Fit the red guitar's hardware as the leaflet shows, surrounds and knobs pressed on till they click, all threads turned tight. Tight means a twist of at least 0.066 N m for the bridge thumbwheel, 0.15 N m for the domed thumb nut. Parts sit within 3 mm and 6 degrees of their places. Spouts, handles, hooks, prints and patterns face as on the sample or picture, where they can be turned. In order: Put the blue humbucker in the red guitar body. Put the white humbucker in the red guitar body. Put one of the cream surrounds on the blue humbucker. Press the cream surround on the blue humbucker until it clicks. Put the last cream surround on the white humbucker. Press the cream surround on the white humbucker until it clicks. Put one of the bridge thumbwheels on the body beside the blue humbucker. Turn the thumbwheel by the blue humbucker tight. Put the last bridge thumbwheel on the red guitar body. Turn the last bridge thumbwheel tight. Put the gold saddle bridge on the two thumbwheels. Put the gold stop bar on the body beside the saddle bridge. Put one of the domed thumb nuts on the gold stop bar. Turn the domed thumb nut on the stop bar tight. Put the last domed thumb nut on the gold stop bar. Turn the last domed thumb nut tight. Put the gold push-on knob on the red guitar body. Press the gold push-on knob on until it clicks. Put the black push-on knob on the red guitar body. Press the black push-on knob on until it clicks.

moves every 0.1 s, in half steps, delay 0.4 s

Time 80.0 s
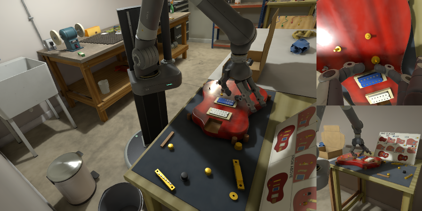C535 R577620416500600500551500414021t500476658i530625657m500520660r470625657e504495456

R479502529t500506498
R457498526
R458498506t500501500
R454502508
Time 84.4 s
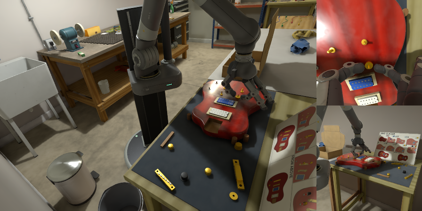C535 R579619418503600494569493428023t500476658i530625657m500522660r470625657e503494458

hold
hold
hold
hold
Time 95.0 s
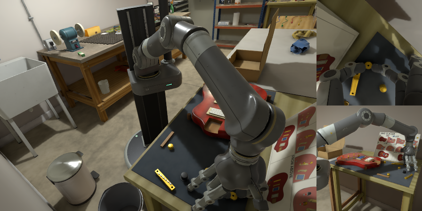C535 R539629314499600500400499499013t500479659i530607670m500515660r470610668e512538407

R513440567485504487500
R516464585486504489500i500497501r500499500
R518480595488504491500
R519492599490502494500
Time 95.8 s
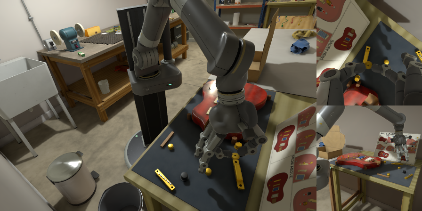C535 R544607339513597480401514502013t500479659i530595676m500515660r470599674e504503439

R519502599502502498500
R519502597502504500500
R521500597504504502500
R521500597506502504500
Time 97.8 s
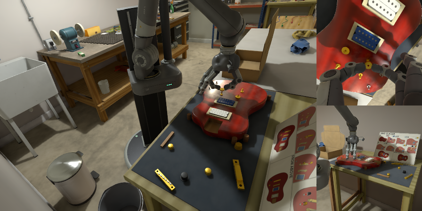C535 R563613429496600500401496514013t500479659i530595676m500515660r470594676e496489474

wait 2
R500502500
R500506500
R500510500
R500510500
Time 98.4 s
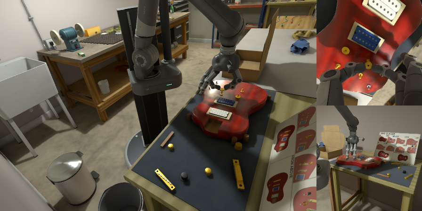C535 R563613429496600500401497514013t500479659i530595676m500515660r470594676e496489473

R500510500
R500510500
R498510500
R498510500
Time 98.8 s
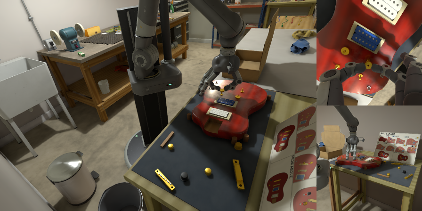C535 R564615429496600500401496514013t500479659i530595676m500515660r470594676e497489473

R500510500
R500510500
R500508500
R500500500
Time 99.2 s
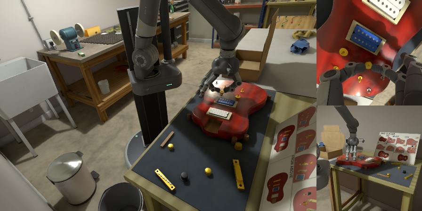C535 R563617429496600500401496514013t500479659i530595676m500515660r470594676e499490472

hold
R498500500
hold
hold
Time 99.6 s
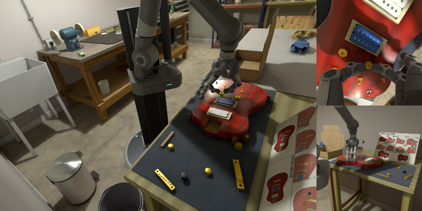C535 R564618429497600500401497514013t500479658i530595676m500516660r470594676e499490472

hold
R498498500t500504498
Rt500502499m500497499
Rt500499500m500501500
Rt500498500m500502500
Rt500497500m500504500
Rt500496500m500505500
Rt500498500i500514493m500505500r500514493
Ri500517491r500517491
Ri500520488r500520488
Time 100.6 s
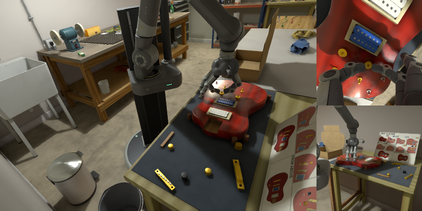C535 R563618429496600500401496514018t500477658i530595676m500518660r470594676e499490472

Ri500515489r500517488
R502500502t500501500i500512491
Ri500508494r500508494
hold
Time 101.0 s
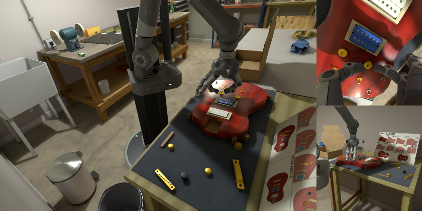C535 R563618429496600500401496514023t500475658i530614665m500522660r470614665e499490472

Ri500501499
hold
Ri500502498
R500502500
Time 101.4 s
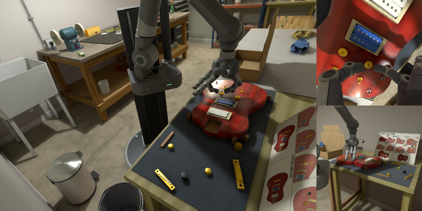C535 R564618429496600500401496514023t500476658i530623659m500522660r470625657e499490472

R498510498500502496500
R500512498500502494500
R508504498
R524500507
R545500518
R531500523
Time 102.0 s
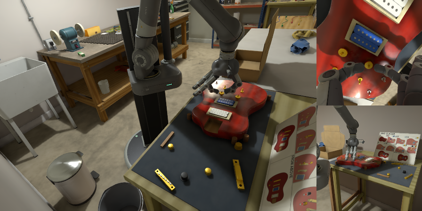C535 R564619429498600500401498515023t500476658i530623659m500522660r470625657e499490472

R485502517m500493498
R456500498m500494498
R463498478500500498500m500498500
R470500467
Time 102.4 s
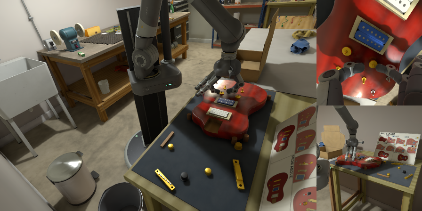C535 R570619433499600500401499515026t500476658i530623659m500526661r470625657e502491472

R452502466m500501500
R461502472t500502499
R511506486t500506498
R548506506
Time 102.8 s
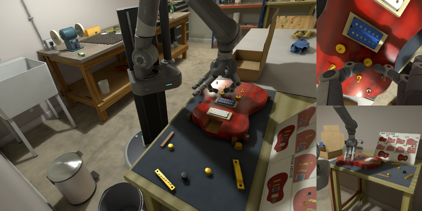C535 R563619430500600500401500515023t500475659i530623659m500521660r470624657e497489473

R539502524
R527498531t500501500
R544498534t500499500
R535502528t500499500m500495499
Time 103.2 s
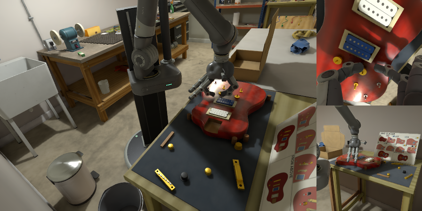C535 R563620426500600500401499515023t500476658i530623659m500522660r470625657e499490471

R487502517m500490498
R454500498m500493498
R463498478m500498499
R470500467m500501500
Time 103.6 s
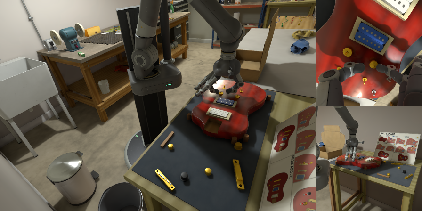C535 R570619432499600500401499515029t500476658i530623659m500529661r470624657e502491472

R454502464
R463500472
R513504487t500505499
R548504504t500505499
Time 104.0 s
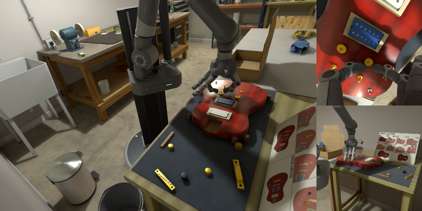C535 R562619429500600500401500515023t500474658i530623659m500521659r470624657e497489473

R539502524
R528498533t500501500
R544498534
R535502528t500499500m500495499
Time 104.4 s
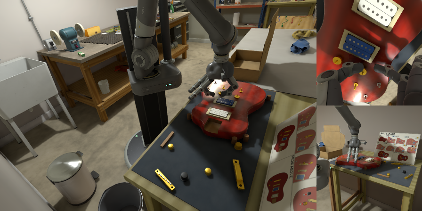C535 R563620426499600500401499515022t500475658i530623659m500522660r470624657e499490471

R487504517m500491499
R454502498m500494499
R463498478m500498500
R472500467m500501500
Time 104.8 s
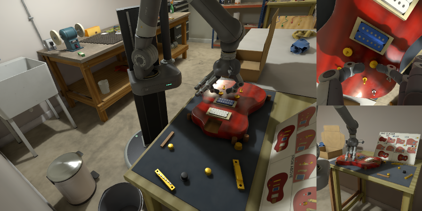C535 R569619432499600500401499515028t500476658i530623659m500528661r470624657e502491472

R454500464
R463500472
R513504487t500505499
R548502506t500505499
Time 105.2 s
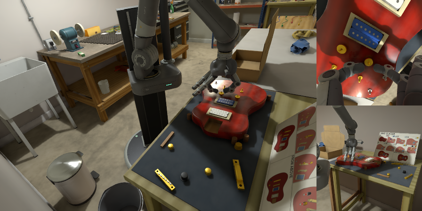C535 R562619429500600500401500515023t500475658i530623659m500521660r470624657e497489472

R539502524t500502500
R529498531
R544498534t500499500
R535502530m500495499
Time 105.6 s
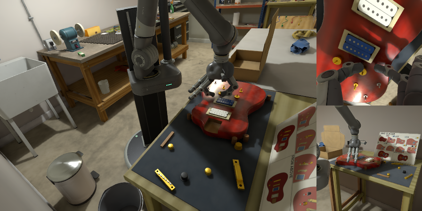C535 R563620426499600500401499515023t500476658i530623659m500522660r470624657e499490471

R487504517m500490498
R454502498m500493499
R463498478m500498500
R472500467m500501500
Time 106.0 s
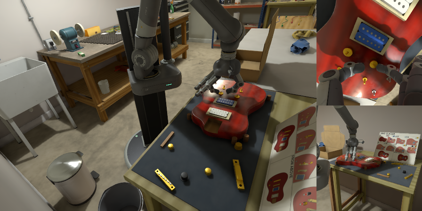C535 R570619433499600500401499515027t500476658i530623659m500526661r470624657e502491472

R454500464
R463500472
R513504487t500505498
R548502504t500506498
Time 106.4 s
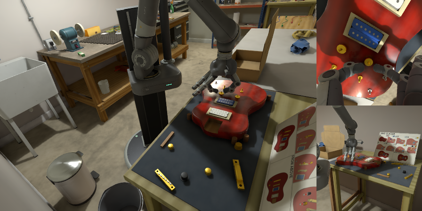C535 R562619429500600500401500515022t500474658i530623659m500521660r470624657e497489472

R539502522t500503499
R528498533t500501500
R544498536
R535504530
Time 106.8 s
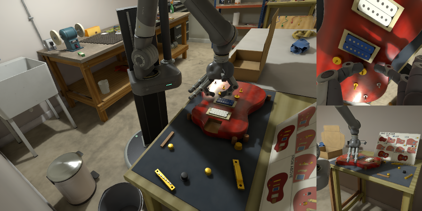C535 R563620426499600500401499515023t500475658i530623659m500522660r470624657e499490471

R489506522m500490498
R458502502m500489498
R463500478m500495499
R470500465m500499500
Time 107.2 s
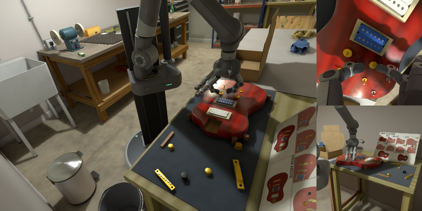C535 R569619431499600500401499515031t500476658i530623659m500531662r470624657e502491472

R452500462m500502501
R461502470
R511504483t500506498
R546504504t500507498
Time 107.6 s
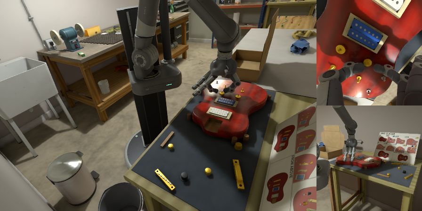C535 R563619429500600500401500515023t500474658i530623659m500520660r470624657e497489472

R537502524t500502499
R529498531
R544498534t500499500m500498499
R535502530
